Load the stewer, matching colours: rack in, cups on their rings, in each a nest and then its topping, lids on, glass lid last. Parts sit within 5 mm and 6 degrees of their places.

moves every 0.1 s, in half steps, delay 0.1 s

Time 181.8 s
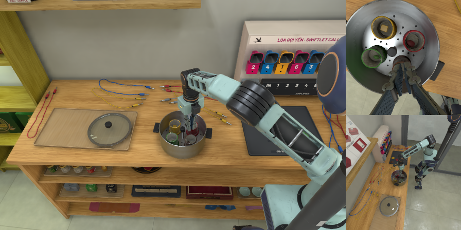C548 R513721432501600500587499550000e546613359

hold
hold
R499504493500506500500
R498508481499518502500
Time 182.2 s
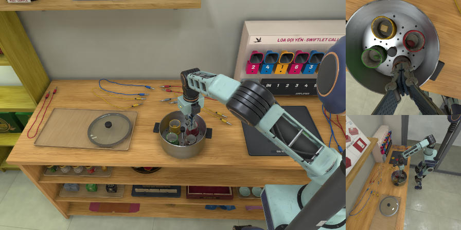C548 R513721432501600500587499549000e546613359

R496514471499528502500
R497520470500532500500
R497528474500532500500
R498534486500530500500
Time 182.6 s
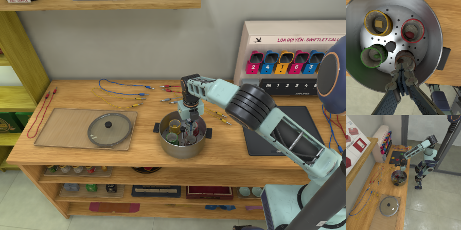C548 R513725426500600500595500530000e544613356

R501538494500524500500
R499540497
R499538497
R500532500
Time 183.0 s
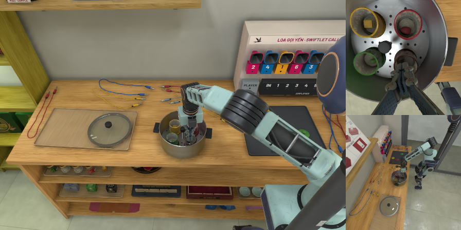C548 R513733424500600500598500517000e542616355

R500524500
R500518500e493512501
R500510500e494510499
R500506500
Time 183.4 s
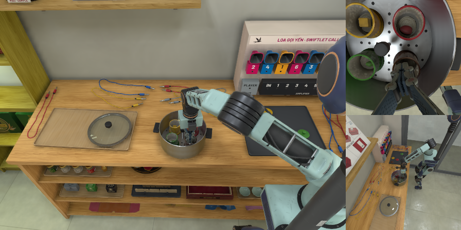C548 R513738424500600500598500517000e540619356

hold
hold
R502502501
R504502500
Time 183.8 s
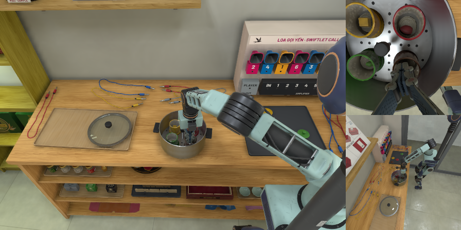C548 R512738425500600500598500517000e540619356

R508502502
R511500501
R511502501
R511502501
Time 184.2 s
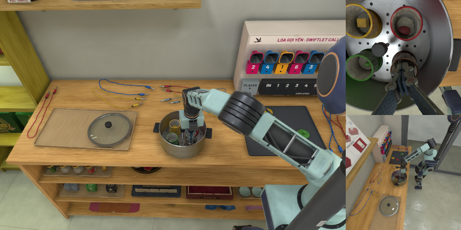C548 R514738425500600500598500517000e540619356

R513504502
R513504502
hold
hold
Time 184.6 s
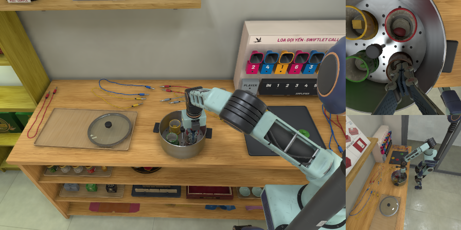C548 R516738425500600500598500518000e541618357

hold
hold
R500488500
R500474500
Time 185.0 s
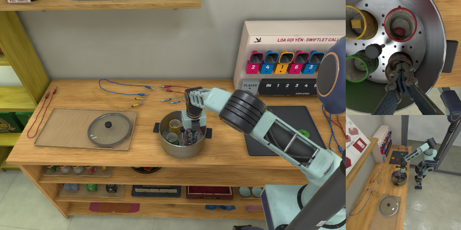C548 R516738425500600500598500518000e541618357

R500460500
R502456501
R500450513
R497448528
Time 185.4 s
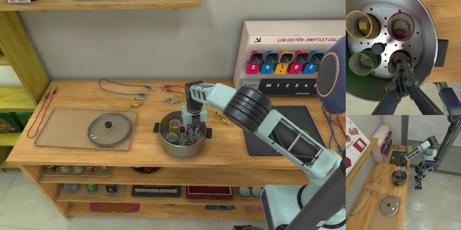C548 R516729425500600500598500518000e543614355

R498460535e503502513
R499478529
R498492517
hold
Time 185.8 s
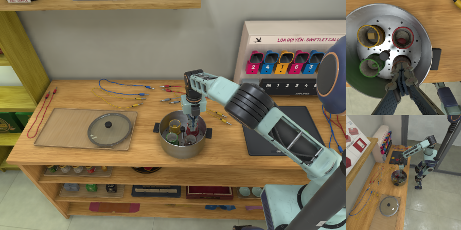C548 R516722432500600500598500518000e544613357

hold
hold
R493506483
R489516468
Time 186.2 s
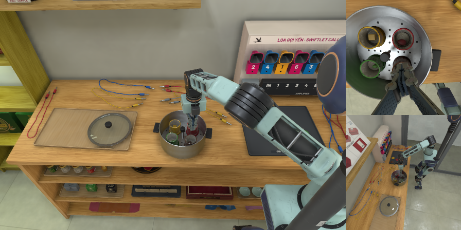C548 R516722432500600500598500517000e544614358

R489528463
R492538471
R496544485
R498544495
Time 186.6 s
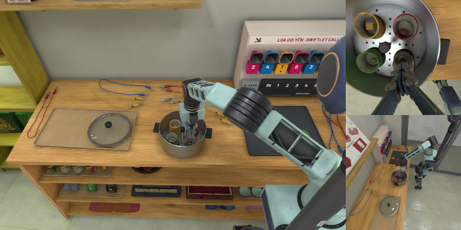C548 R514729425500600500598500518000e543614354

R500540500
R500534500
R500524500
R500516500
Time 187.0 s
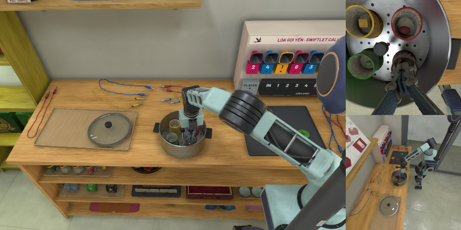C548 R513737425500600500598500517000e541618356

R500508500
hold
hold
R502502501
R504500500
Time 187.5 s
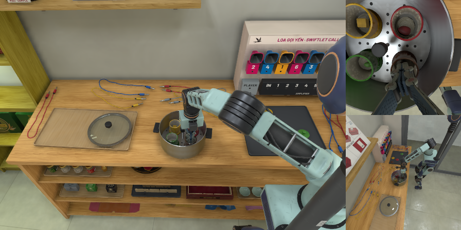C548 R513738425500600500598500518000e541619357

R506500501e497502496
R506500501
hold
hold
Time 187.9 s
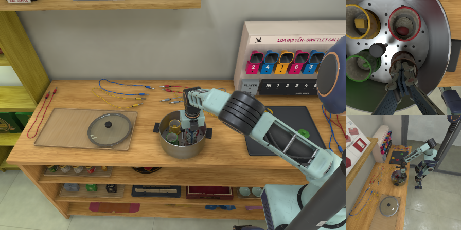C548 R515738425500600500598500517000e541619356

hold
R500488500
R500474500
R500462500
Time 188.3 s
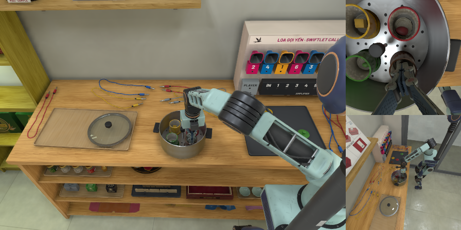C548 R515737425500600500598500518000e541618356

R499456502
R502448514
R504448529
R505460534
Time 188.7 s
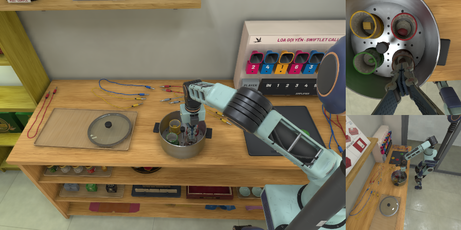C548 R515727426500600500598500518000e543614355

R503478530
R502492519
hold
R498500499
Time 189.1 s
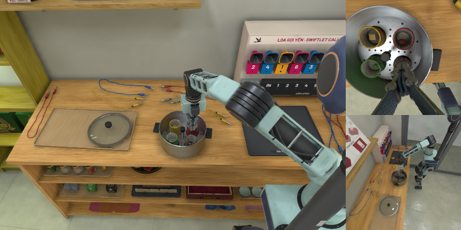C548 R515722432500600500598500517000e545613359

hold
R500496500500500500538
R500482500e499498493
R497466501
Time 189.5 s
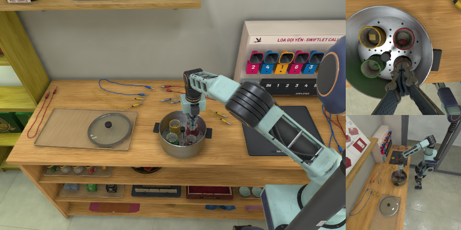C548 R515721432500600500598500518000e545613358

R486450506
R472448515
R458488521
R451538522
